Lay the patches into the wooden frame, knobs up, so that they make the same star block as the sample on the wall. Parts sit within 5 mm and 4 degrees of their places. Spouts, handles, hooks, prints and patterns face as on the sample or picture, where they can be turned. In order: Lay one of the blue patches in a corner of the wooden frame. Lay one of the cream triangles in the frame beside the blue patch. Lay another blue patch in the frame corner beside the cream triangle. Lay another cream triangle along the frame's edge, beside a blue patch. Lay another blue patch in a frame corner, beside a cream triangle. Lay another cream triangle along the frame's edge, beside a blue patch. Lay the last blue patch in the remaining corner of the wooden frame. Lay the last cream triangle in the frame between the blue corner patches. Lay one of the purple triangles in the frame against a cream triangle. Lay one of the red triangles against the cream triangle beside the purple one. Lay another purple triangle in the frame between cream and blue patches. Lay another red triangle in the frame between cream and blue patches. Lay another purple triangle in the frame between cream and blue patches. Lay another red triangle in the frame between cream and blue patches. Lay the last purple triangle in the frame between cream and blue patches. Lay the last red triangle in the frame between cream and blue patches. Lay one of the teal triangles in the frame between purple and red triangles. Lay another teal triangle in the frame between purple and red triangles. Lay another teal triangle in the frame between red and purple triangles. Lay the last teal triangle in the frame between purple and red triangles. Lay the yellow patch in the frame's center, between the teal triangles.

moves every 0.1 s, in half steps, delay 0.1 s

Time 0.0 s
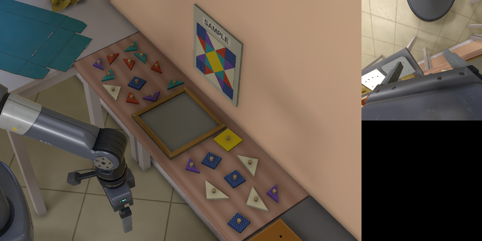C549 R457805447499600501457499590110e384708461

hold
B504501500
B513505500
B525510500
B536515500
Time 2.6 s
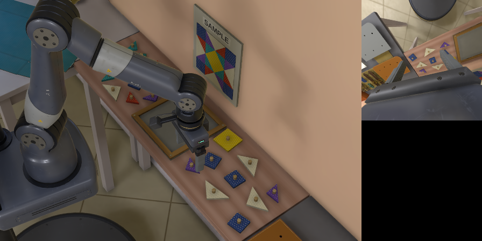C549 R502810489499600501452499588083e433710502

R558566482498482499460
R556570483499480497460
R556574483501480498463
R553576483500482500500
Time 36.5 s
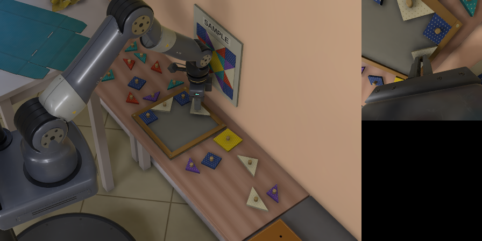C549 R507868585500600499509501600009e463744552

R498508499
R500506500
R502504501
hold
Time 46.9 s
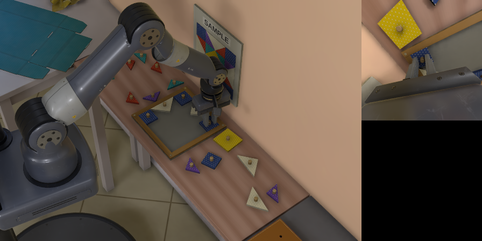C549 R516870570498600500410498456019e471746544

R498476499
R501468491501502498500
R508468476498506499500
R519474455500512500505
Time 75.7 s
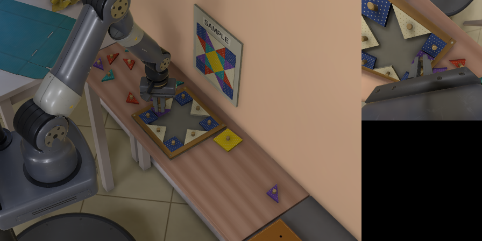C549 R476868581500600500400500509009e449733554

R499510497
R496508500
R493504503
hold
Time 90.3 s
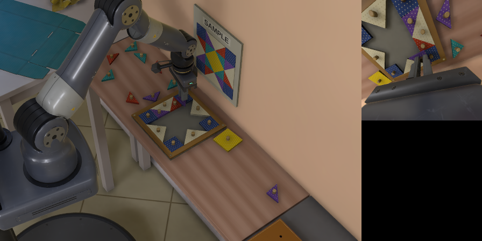C549 R496863591499600500458499591009e456739555

R514502490
R503498495
hold
R498498499
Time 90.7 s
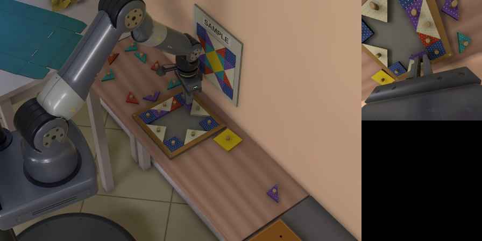C549 R499864589500600501460499592009e458740554

hold
hold
hold
R498498499
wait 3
R498510499
R498520499
R498520499
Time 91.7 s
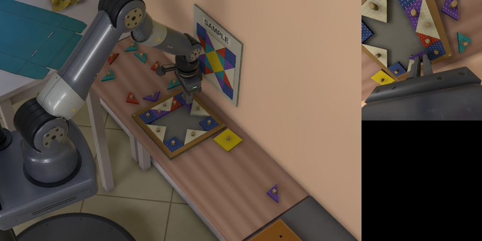C549 R499865589500600501460499592009e459740554

R499516497
R499512497
R500508500
R502506501
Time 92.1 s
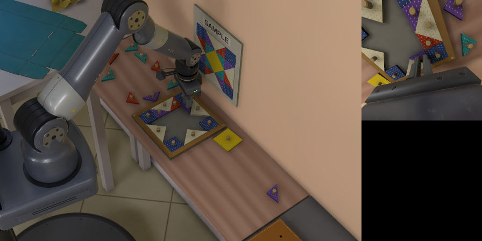C549 R499869589500600500460499592009e460743556

R503504502
hold
R500500500
hold
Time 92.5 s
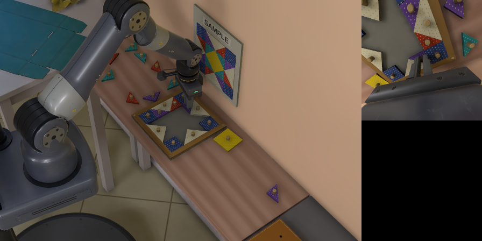C549 R499870590500600500460499592009e461744556

hold
R498500499500500500510
hold
hold
hold
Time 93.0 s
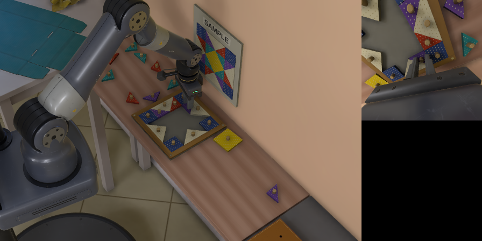C549 R499870590500600500460500592019e461744556

R499490497
R499474497
R490466501
R472468504
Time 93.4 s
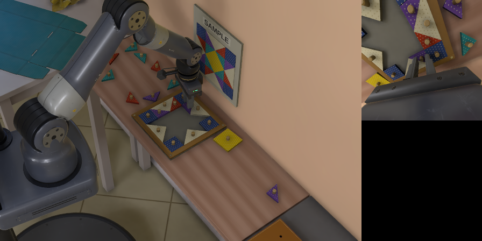C549 R499868590500600500460500592019e460743555

R451474507500500500505
R429482512
R414490517500498500500
R404496518
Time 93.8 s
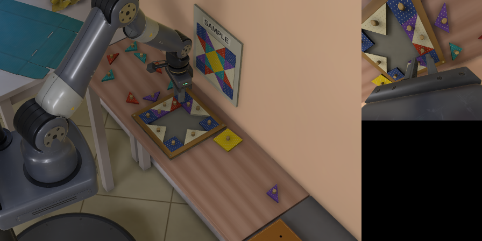C549 R489863592500600500460500592024e453737556

R400500518
R398502519
R404506518
R413508514
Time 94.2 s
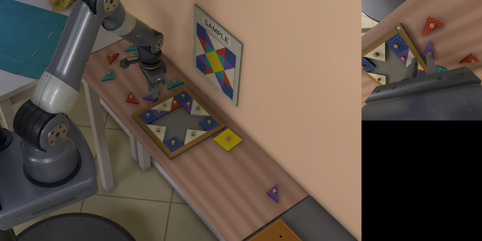C549 R468862596500600500459500591024e442732560

R430508511
R453506508
R475504503502498501500
hold
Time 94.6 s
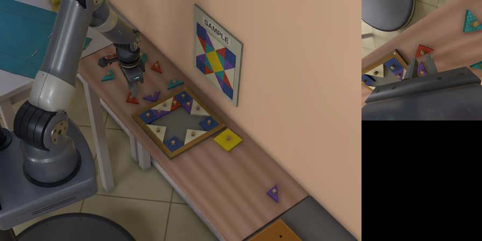C549 R452864599500600500459500591024e433731564

R499500497500500500500
hold
hold
R501514498
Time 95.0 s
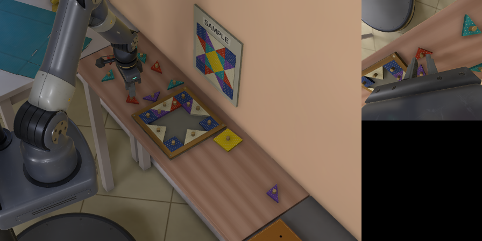C549 R452865599500600500459500591024e433731564

R501528498
R501530498
R501522498500500500476
R499514497
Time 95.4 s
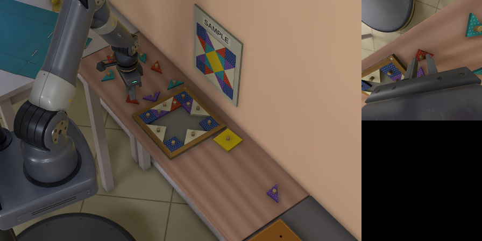C549 R452870599500600500459500591024e435735567

hold
R498500499
hold
hold
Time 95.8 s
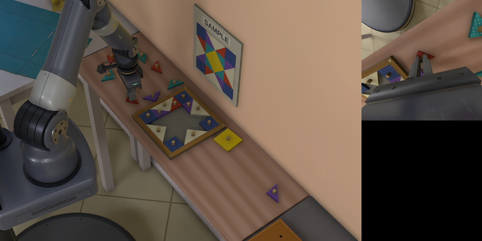C549 R452871599500600500459500591009e435736568

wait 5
R502500497
hold
hold
hold
R499482497
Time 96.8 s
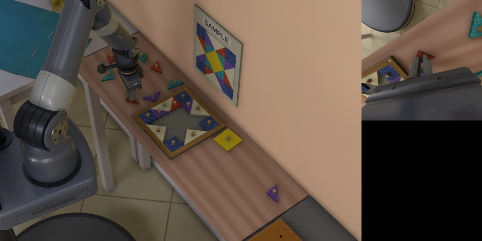C549 R452871599500600500459500591009e435736568

R502464497502498501500
R515458491500490500500
R534466483500482500500
R558474475500472500500
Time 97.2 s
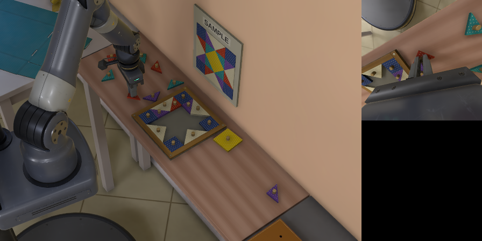C549 R454865598500600500454500589009e435732564

R577482468500464500500
R587490462498462499500
R593496461498462499500
R596498459498462499500
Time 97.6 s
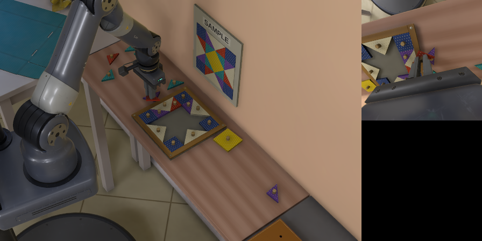C549 R471862591499600500432500574009e442731558

R596500459498462499500
R594502459498462499500
R591504460498464499500
R584506463499464497500
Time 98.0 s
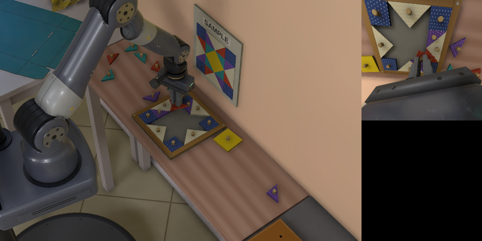C549 R492862583499600499414500551009e454734552

R576508469501462498500
R554508477500468500500
R534506483498476499500
R515502491499486497500
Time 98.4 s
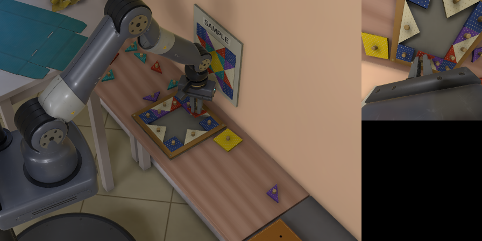C549 R507864577499600499404500528009e462739548

hold
R498498499500500500500
hold
hold
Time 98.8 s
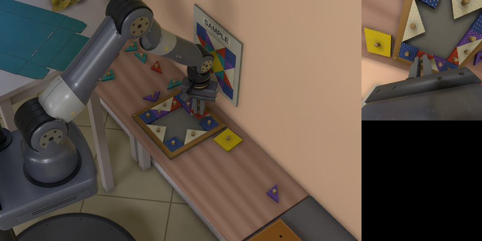C549 R508864576500600499403500524009e463740547

hold
hold
R498498499
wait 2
R498508499502500501500
R498518499
R498520499502500501500
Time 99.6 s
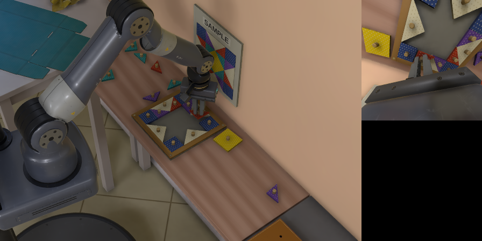C549 R508866577500600499403500525009e464740548

R500516500
R501512498
R499510497
R503506499
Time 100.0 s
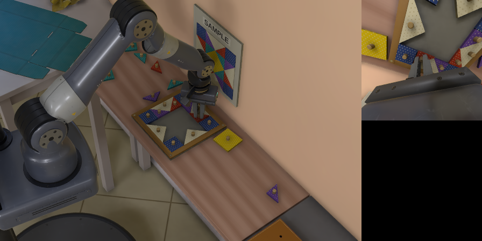C549 R508869577499600500403499525009e466743548

R504504500
R503500499
R501500498
hold
hold
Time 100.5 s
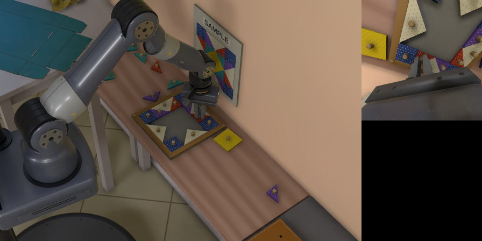C549 R509870577499600500403499525009e466744549

R499500497500500500510
hold
hold
hold
R498490499
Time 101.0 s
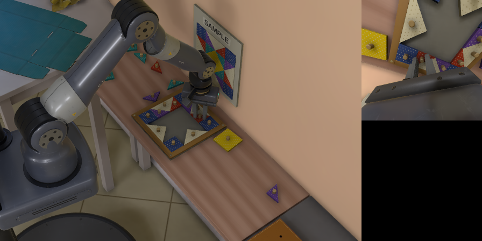C549 R509870577499600500403499525019e466744549

R498476499
R504468490
R516468475500498500500
R530474455500498500505
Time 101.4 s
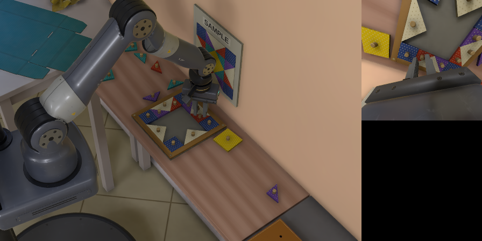C549 R509866576499600500403499525019e465742547

R545482436500498500500
R557490420500496500500
R561494413
R566496409498498499500
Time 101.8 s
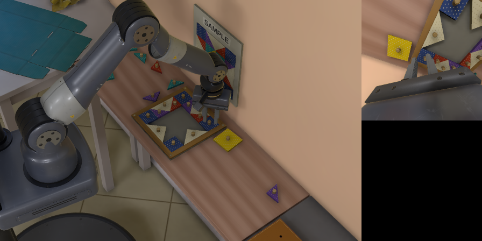C549 R518862563499600500403499522024e469740539

R564498408498496499500
R564498408
R564498408501498498500
R563500410499496497500
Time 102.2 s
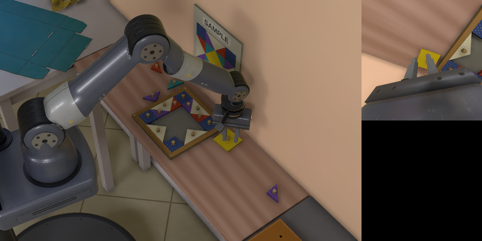C549 R533862544499600500402499520024e476744527

R563500410498496499500
R566500409
R563502410500498500500
R561506413500496500500
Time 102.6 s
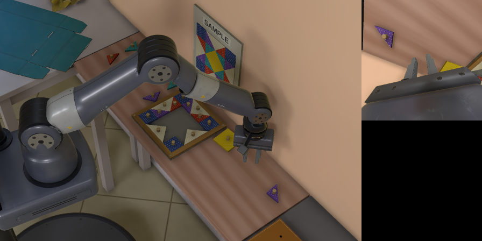C549 R549862521499600500402499517024e484753514

R553508422499496497500
R542508439
R528506459498498499500
R515504476
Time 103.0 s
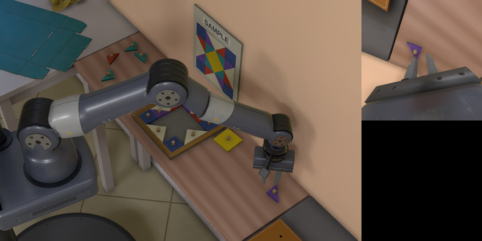C549 R560864507500600500401500515024e488761507

R506500490
hold
hold
hold
hold
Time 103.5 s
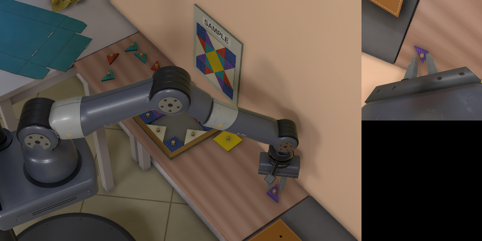C549 R562865504500600500401500515024e489764506

hold
R497498501
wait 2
R499514502
R499528502
R498530499
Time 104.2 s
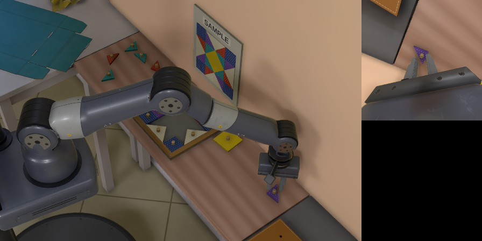C549 R562867504500600500401500515024e489764506

R498522499501500498476
R498514499
hold
hold
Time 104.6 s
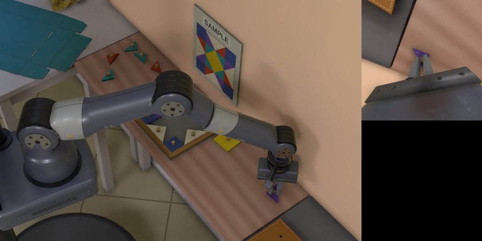C549 R562872504500600500401500515009e490767506

hold
R498482499
R497462501
R490456508500508500500
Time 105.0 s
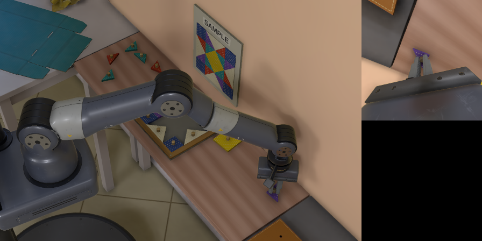C549 R562869504500600500401500515009e490767506

R481462519500518500500
R472472530500528500500
R464480539500534500500
R458490545502536501500
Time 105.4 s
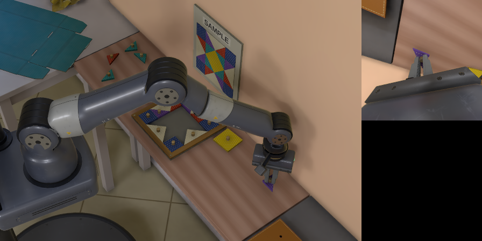C549 R556862510500600500406500534009e486756509

R456494548502536501500
R452496550500536500500
R452498550500534500500
R453498549502534501500
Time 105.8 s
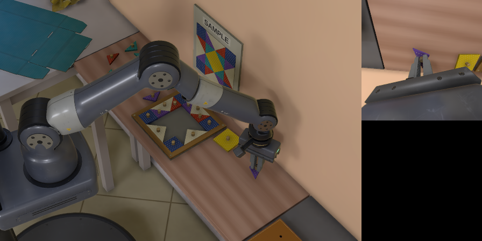C549 R548861520500600500417500555009e482750514

R454498547502536501500
R455498550500536500500
R454498551500536500500
R453500549501536498500
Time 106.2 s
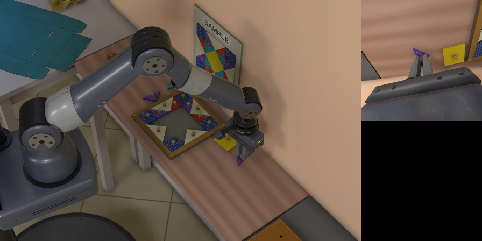C549 R538861531500600500434500576009e478745520

R454498547501536498500
R453498549502536501500
R455498550502536501500
R453500549502536501500
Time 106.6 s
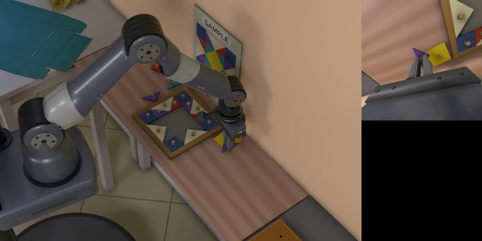C549 R528861542500600500458500591009e473740526

R453498549500536500500
R453498549500536500500
R454500547502534501500
R453502549502536501500
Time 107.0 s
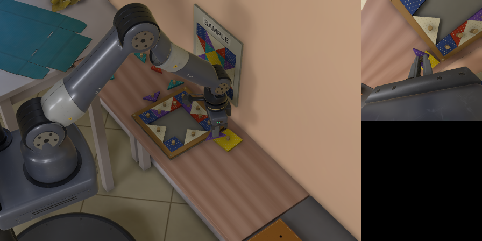C549 R518861553500600499484501599009e469737532

R455504550500536500500
R458506545501536498500
R463508536502534501500
R474508526502528501500
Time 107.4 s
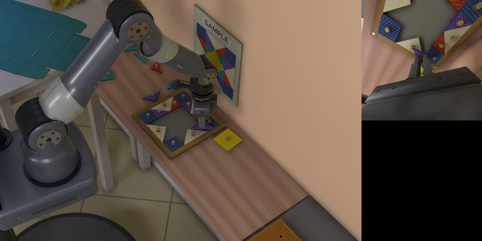C549 R508863564500600500514500599009e464736540

R482508517500522500500
R490504508500512500500
hold
hold
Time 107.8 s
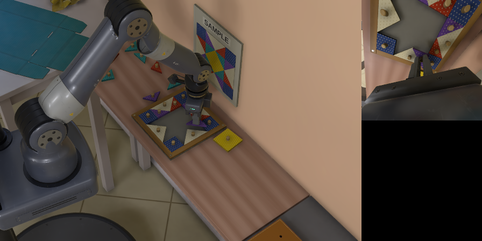C549 R506864567500600499525501597009e463736542

hold
hold
R499498497
R500498496
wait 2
